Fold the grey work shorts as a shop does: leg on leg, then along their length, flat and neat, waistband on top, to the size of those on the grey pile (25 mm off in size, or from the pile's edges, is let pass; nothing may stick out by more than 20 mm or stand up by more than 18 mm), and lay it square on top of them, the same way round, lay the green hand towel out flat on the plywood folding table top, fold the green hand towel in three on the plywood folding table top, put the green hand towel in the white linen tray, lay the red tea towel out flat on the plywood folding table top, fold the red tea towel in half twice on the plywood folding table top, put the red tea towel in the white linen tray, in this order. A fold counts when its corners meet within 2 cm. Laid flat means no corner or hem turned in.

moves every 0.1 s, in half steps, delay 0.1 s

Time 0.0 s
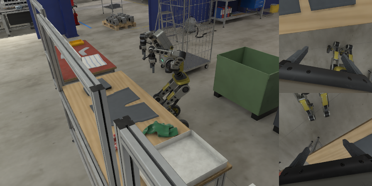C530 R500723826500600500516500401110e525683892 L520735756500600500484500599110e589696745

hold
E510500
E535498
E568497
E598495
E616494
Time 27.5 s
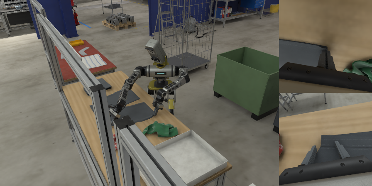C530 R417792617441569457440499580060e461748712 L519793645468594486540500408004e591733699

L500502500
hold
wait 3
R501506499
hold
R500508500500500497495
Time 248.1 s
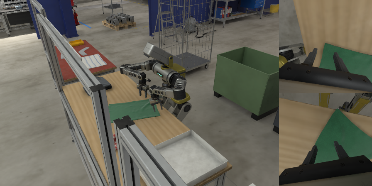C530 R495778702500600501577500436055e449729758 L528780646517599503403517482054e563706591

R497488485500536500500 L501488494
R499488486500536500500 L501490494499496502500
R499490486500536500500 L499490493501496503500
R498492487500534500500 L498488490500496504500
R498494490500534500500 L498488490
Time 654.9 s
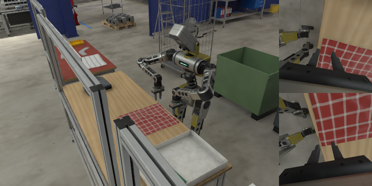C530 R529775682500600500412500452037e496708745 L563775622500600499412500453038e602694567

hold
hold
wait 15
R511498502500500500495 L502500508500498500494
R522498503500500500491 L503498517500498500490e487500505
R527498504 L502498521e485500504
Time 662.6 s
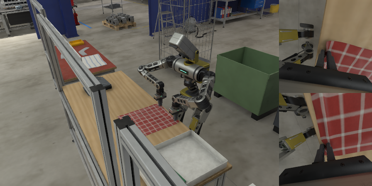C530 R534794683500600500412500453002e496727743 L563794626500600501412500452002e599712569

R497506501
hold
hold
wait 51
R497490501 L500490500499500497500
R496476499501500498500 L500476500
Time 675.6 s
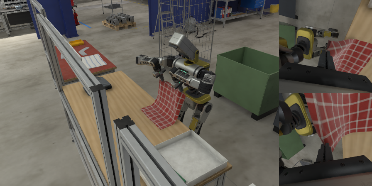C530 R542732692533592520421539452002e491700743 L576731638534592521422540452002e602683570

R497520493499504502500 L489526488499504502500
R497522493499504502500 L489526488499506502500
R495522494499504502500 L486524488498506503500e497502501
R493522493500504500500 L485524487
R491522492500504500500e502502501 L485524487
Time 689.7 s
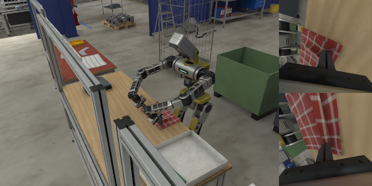C530 R501786665551581527428558461002e494725718 L531787608547582531431557455002e574717587

R491512496502500497500 L495510497501502498500
R491512496502500497500 L494512498501504498500
R491512496 L496514499
R492512497501500498500 L496512499499502497500
R492512497501500498500 L494510498499502497500
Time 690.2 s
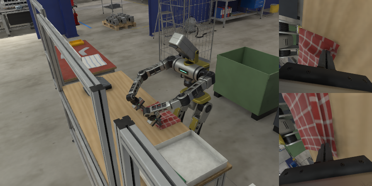C530 R498790664554579528430561462002e496727713 L530790608549582531431558457002e571720591

R494508498 L496508499
hold
hold
hold
R507496505500500500515 L505494503502502501516
R510492507502500501517 L511490505502502501517
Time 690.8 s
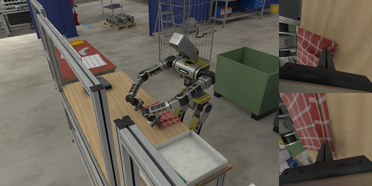C530 R497791664554579529431561462002e497727711 L529791608550581531431559457002e569721594

R500494500497500508500 L500494500495502507500
R484498491491500516500 L484498491490504515500
R476500486489500519500 L475500487489504519500
R474500485489500519500 L475498487489504519500
R476496486489500519500 L476496486489504519500
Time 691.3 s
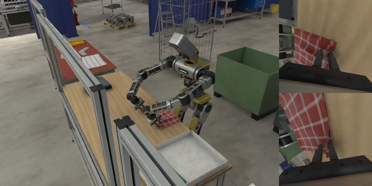C530 R496790663546585525425552460019e495725715 L527790607543587525425549457019e572718590

R476492489488500521503 L476492486488504521503
R481488489487500523500 L480488491490502522500
R487482491487500523500 L485482494491502520500
R493480493489500519500 L489480495491500516500
R495478494493500514500 L491478496493500514500e511474484
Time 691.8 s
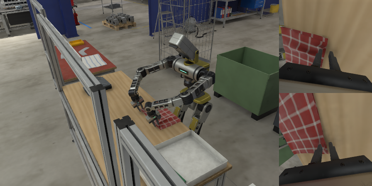C530 R490788660529594516417533455022e493722720 L522788604527595515416531455022e575713584

R493476495494500513500 L493478500494500513500e509470487
R496476495494500513500 L494476501495500511500e508478488
R498478496495500511500 L496476499494500508500
R498480496496500509500 L497478501495500507500
R499486497497500505500 L497486501498500506500
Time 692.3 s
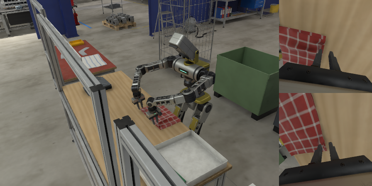C530 R489781658515599508413517453022e492718725 L520781603514599508413517454022e578706581

hold
hold
hold
hold
R508504498499500502500 L502502511499500502506
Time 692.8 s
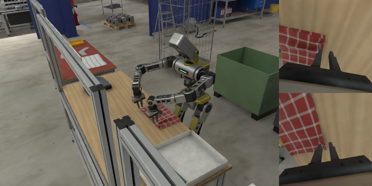C530 R489779658512599507413514453022e492717725 L519779603512599507413514453022e579705580

R518506495498500503497 L504504522498500503511
R521506495498500506500 L506506526497500505500
R521506495498500506497 L506508526497500505505
R521508495497500505500 L506508526498500503500
R521508495497500505497 L505508528498500503505
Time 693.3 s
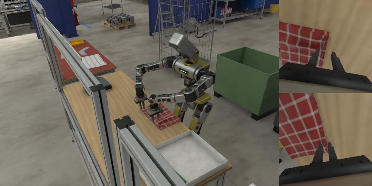C530 R493781657508600505412510453016e492718726 L521781610508600505412510453038e580705580

R519510496497500505500 L506508526497500505500
R519510496497500505497 L506510523497500505506
R518510498497500505500 L506512523497500505500
R521510498497498505500 L506512526497500505506
R521512498497498508500 L507514529495500504500
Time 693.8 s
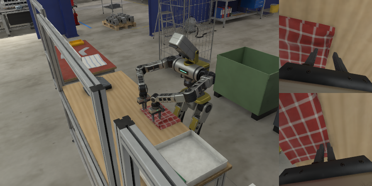C530 R498784656504600501412504453010e492719727 L522783616503600503412504452055e580705580

R518514498500498507497 L507516529493500503500
R518514498503496507500 L508520527
R517516500 L507524525492502494504
R517518497 L507524525
R517518497507496505495 L507524525
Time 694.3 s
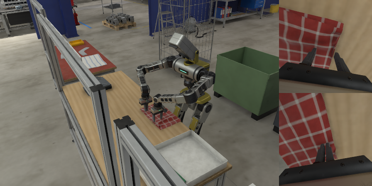C530 R501789658502600497411501454005e493722730 L524788621497600504413499451059e581707579

R517516497 L507526522
R511514498 L509526516
R502508501 L511518502
R491500506 L515510489487506491503
R483496510 L519508476
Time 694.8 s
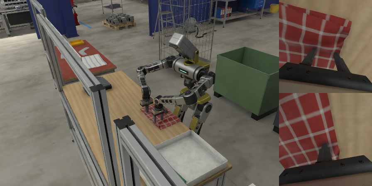C530 R503793660502600498411501454000e493724731 L526792623497600504413499451059e580710579

R481498514 L515504471
R481500516 L515500471
R481500516 L514498473
R481500514 L514498473
R481500514 L514500473
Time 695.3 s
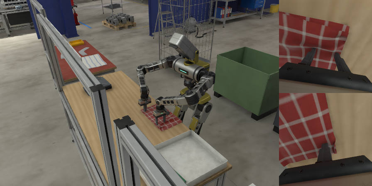C530 R498793663500600500412500453000e493723733 L531793616500600500412500453062e583709577

R481500514 L514500473
R481500514 L513500475
R481500514 L513500475
R481500514 L513500475
R481500514 L513500475
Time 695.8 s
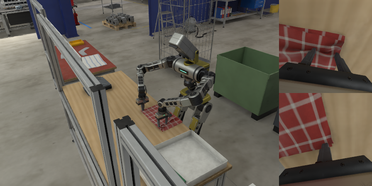C530 R493793667500600500412500453000e493722737 L534793609500600499412500453062e589708573

R482500512 L513500475
R488500507 L509500484
hold
hold
hold
R500484500500500500510 L500486500500500500495
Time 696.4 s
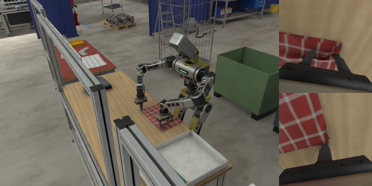C530 R489793669500600500412500453000e493721739 L536793605500600499412500453062e592708571

R501468503499500502511 L500470500502500501492e505480496
R501468503497506501500 L501468498502506501500e505476496
R501474503498514499503 L502474497500514500500
R500482500501524498500 L501482496501522498500
R500488500500530500500 L499488497501530498496
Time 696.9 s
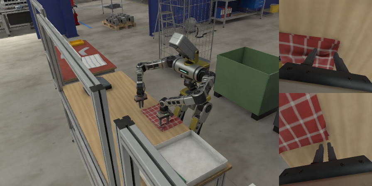C530 R490787670500600499410499457014e493719741 L537787604500600500410500457054e594703570

R501490498500534500500 L501490496500534500500
R500490500500534500505e498492499 L499490494500534500500
R501490498500534500500 L498490492500534500500
R501492498500534500500 L498490492500534500496
R501492498500534500500 L500490490500534500500
